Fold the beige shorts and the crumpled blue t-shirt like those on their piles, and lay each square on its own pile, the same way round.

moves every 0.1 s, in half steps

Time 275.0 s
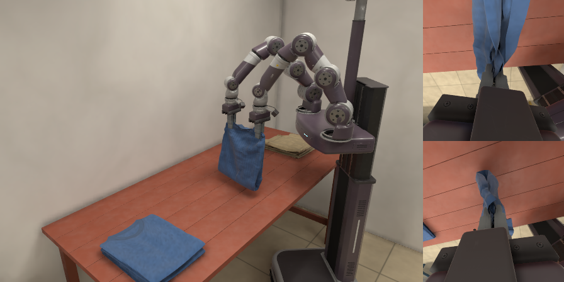C522 R525648653501600502573498568009e576546662 L555648615501600501584498554008e595538596

R544492460502518498500 L520490441500516498500
R544490460500518498500 L520490441500518498500
R546490460500518496500 L520490441500520496500
R548490462500520496500 L520490441500520496500
R548490462502520498500 L518492443500520498500e509488474
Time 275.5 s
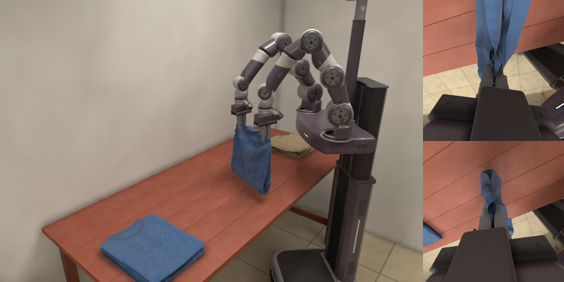C522 R537646641503600502584496554009e583542657 L560646599504600502592495539008e599534587

R548492462502520498500 L520492445500520498500e509488476
R550494462500520496500 L522492447500518498500e511490478
R553494464500520496500 L522494451500518498500e513494477
R553494466500520498500 L522494455500520498500e513494479
R553494466500518498500 L524494457500520498500e511496482
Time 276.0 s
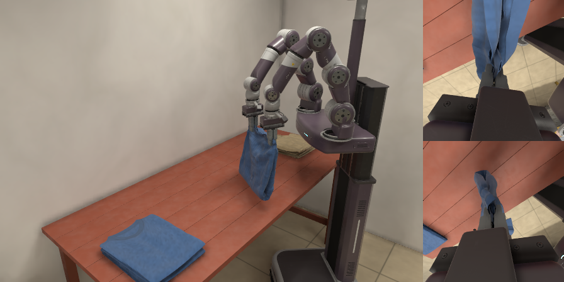C522 R550644631505600502593494538009e590538652 L565644585506600503598493521008e603531580

R555494468500518496500 L522494457500520498500e511496484
R555496470500520496500 L524496459498520496500e511498486
R555496470500520496500 L524496463498518498500e511496488
R555496470500518498500 L525496465500518498500
R555498472500518498500 L527498465500518496500
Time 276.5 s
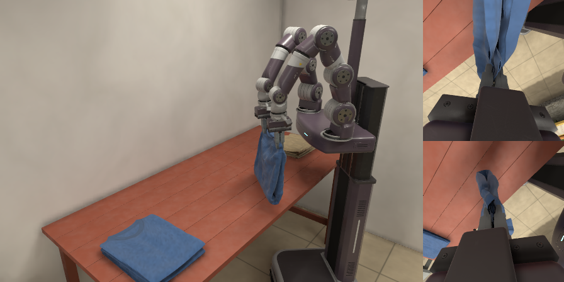C522 R565644621508600502598492521009e597535649 L572644573509600502600491503008e607530576

R557498472500518496500 L527498467500518498500
R555498474500518496500 L525498471498518498500
R545498480500514498500 L521498477498514498500
R531498485500510498500 L515498485500510498500e512502496
R518498493500506498500 L508498494500506498500e508502500
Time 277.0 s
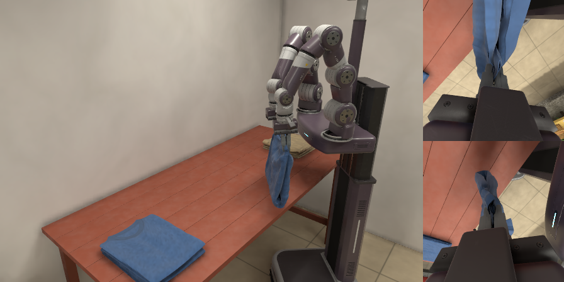C522 R577644615510599501599490508009e603534646 L577644567511599500599489490008e610530573

Le504500502
hold
hold
L502498502
hold
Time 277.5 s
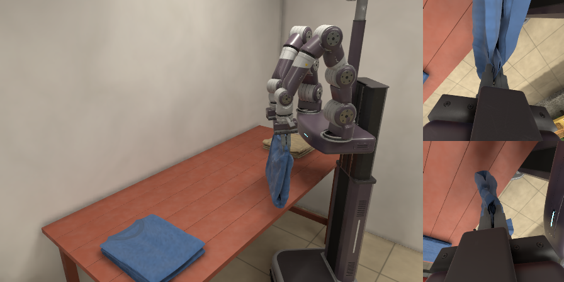C522 R577644615510599501599489508009e604534647 L577643567511599500599489490008e610530573

R502500504 L502498504
hold
L502498504
hold
hold
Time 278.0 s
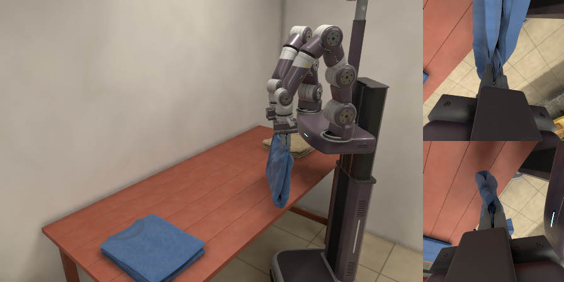C522 R577644615510599501599489508009e604534647 L577643567511599500599489490008e610530574

R502498502
hold
hold
hold
hold
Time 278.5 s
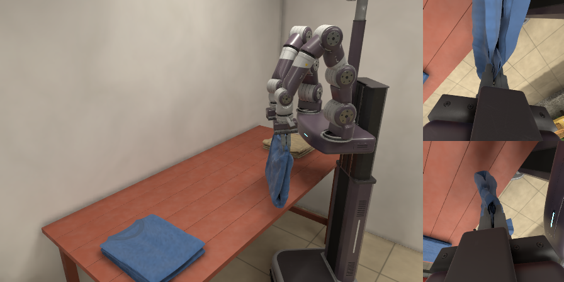C522 R577644615510599501599490508009e604534647 L577643567511599500599489490008e610530574

hold
hold
hold
B500502499
B502506497
R502498500500502500500 B504512494
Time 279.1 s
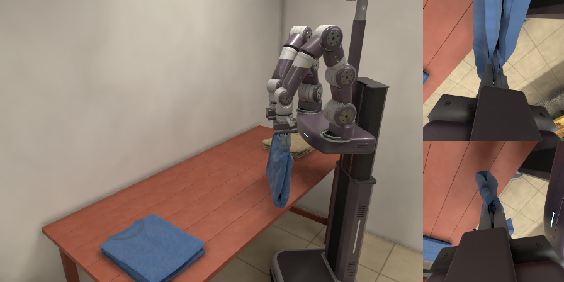C522 R577644615510599500599490507009e603534646 L577643567511599500599489490008e610530573

B505518490
B507524487
R500500496500500500500 B509530484
B511535482
R500498498 B512539479
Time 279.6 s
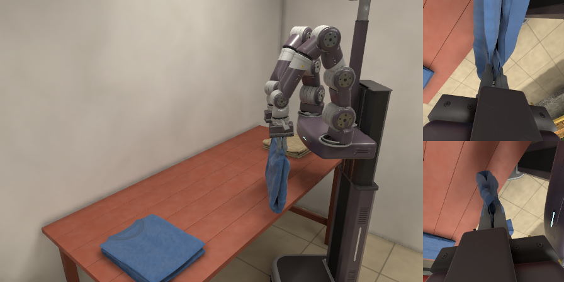C522 R572644604510599500599490501009e601534634 L570643556511599499598489485008e603530560

B514543477
B515548474
B516552472
B518556470
B519558469
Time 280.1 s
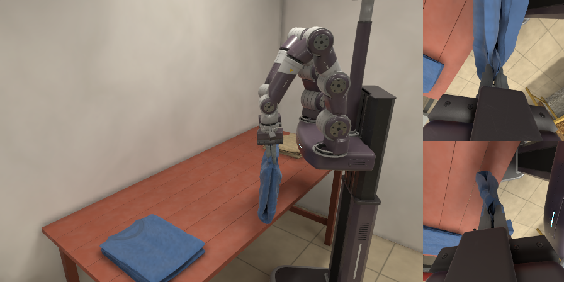C522 R562644584510599498599490491009e594534611 L555643536511599498596489474008e588530537

B519561468
B520563466
B521565465
B522568464
B522568464
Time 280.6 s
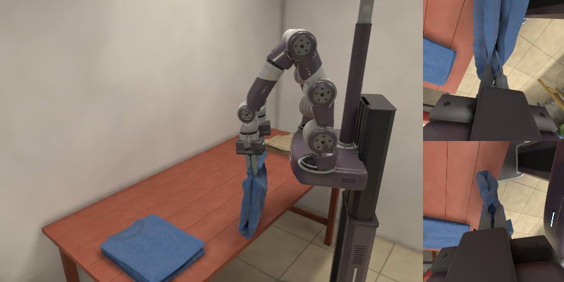C522 R546644560510599497597490478009e581534582 L532643513511599497592489462008e566530510

B522568464
B522568463
B522567464
B522566465
B521565465
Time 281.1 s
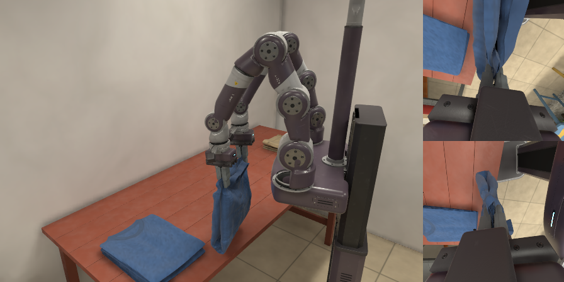C522 R526644536510599496593490465009e563534554 L505643492510599495586489449008e538530484

B520563466
L502498502500502502500 B520560468
B519557469
L504498504 B517554471
B515550473
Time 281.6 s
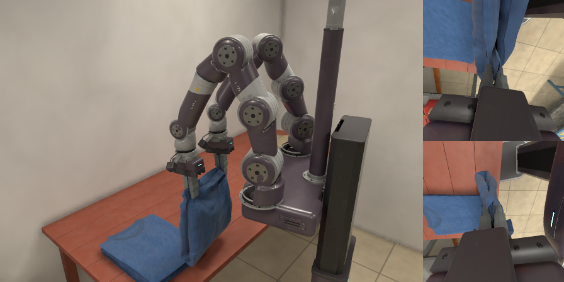C522 R505644519509599495588489453009e544534531 L479644478509599494578490439008e511530466

B514546475
B513542478
B512538480
B510533483
B508527486
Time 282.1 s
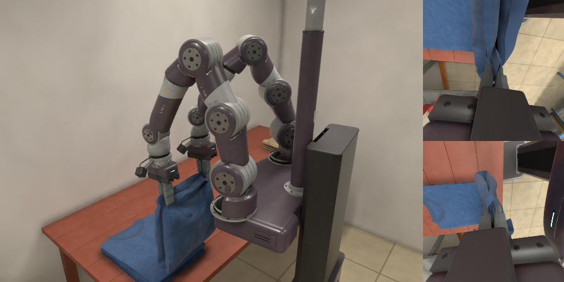C522 R490644508509599494584489446009e530534517 L461644469508599494573489432008e492530455

B507522488
B505516491
B503510495
hold
hold
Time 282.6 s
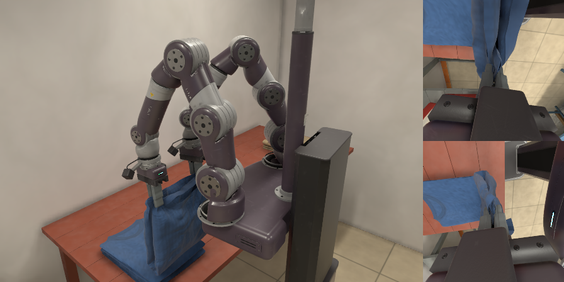C522 R484644505509599494582489444009e525534513 L454644467508599493571489430008e485530451

hold
hold
hold
hold
hold
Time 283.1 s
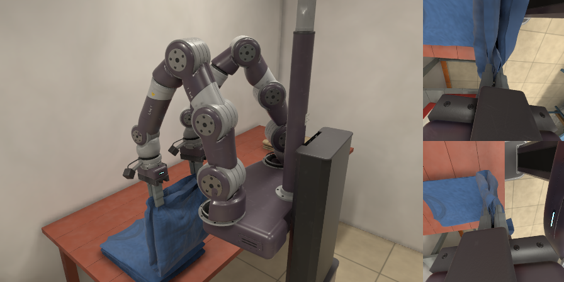C522 R485644505508599494582489444009e525534513 L454644467508599493571490430008e485530452

hold
hold
hold
hold
hold
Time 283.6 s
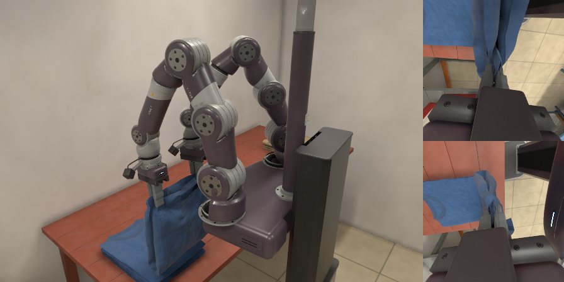C522 R485644505508599494582489444009e525534513 L455643467508599493571490430008e485530452

R506502494 L504502494
R507508486498502498500 L503506488498502498500
R507518482496504496500 L503512486498504496500
R503526484496504494500 L499520486496504494500
R498530492496504494500 L494526494496502494500
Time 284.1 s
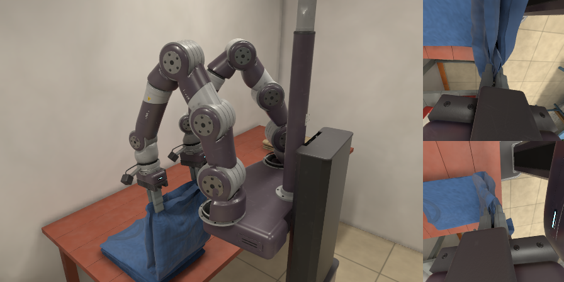C522 R485649501512599491580485442009e521536512 L454648464512599491569485429008e481531453

R492532502494502494500 L490530504496502494500
R485528513 L485526513496502496500
R481520519498500498500 L481520519496500498500
R479514521498502498500 L479514521496500498500
R477514521498502498500 L479512521498502498500
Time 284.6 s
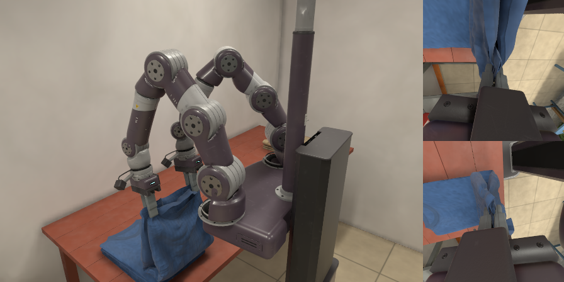C522 R480656506515598487579480442009e512542514 L449654468516598487568480430008e471537459

R479516521498500498500 L479514521
R479516519498500498500 L479518521500500498500
R479518519 L479520521498500498500
R481520519 L479520519
R481522519498502500500 L481520519
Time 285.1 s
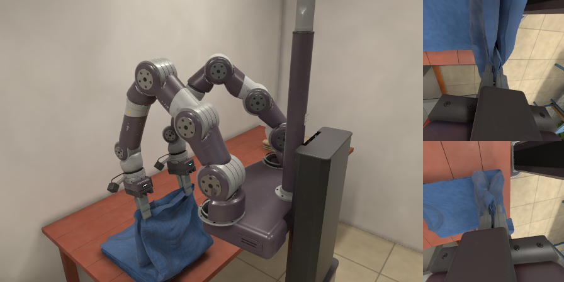C522 R473661511517598486579478443009e505548517 L442660474517597486568478430008e463543465

R481522519498502498500 L483520519500502498500
R483522519 L483522519
R481522517 L481522519498500500500
R481522517500500500500 L479522519498500500500
R481522519 L481522519
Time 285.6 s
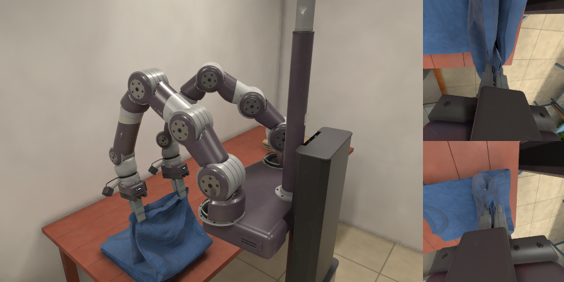C522 R467668516518597485578476443009e499555521 L436667479519597484567476430008e456550470

R481522519500502500500 L481522519
R481522519 L481522519
R481522519 L481522519
R483522519 L481522519
R483522519 L481522519
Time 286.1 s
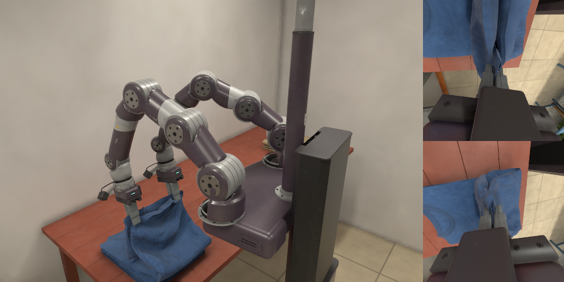C522 R461675522519597485578476442009e493563525 L430674485519597484567476430008e451558474

R483520517 L481520519500502500500
R485516515 L485516517
R490512510 L490512510
L498504504
R502500500
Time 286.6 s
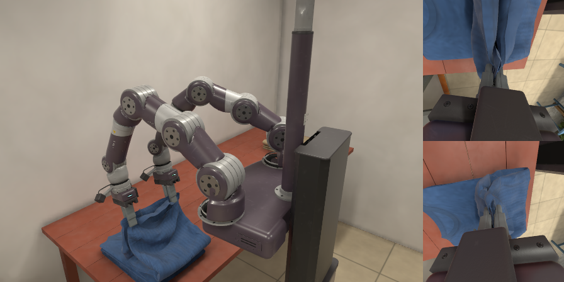C522 R458679524518597485578476442009e491568527 L426677488519597484566476429008e448563477

L504498500
hold
hold
hold
R498498506 L496498504
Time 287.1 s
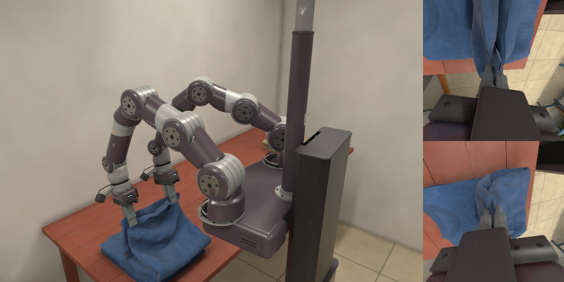C522 R458679525518597485578476442009e491568527 L426677488519597484566476429008e448564477

R490498510 L490498508
R483500515 L483502515502502502500
R479504519500502502500 L477504521
R477506521 L477506521502500502500
R477508521 L477508521502500502500
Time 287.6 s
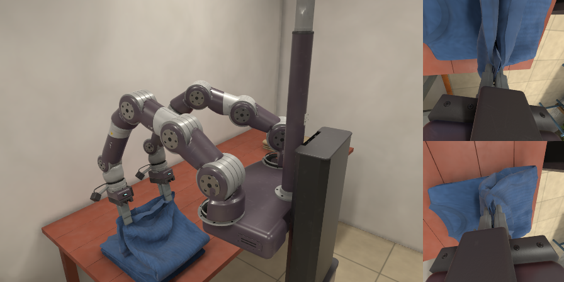C522 R452680529518597484578476441009e489572529 L420679493518597485566477429008e446567478

R479510519502500502500 L477512521
R481512519502502504500 L479514519502502504500
R481516517 L481518517
R483520515 L485520517
R485524515502500502500 L485522517502500502500
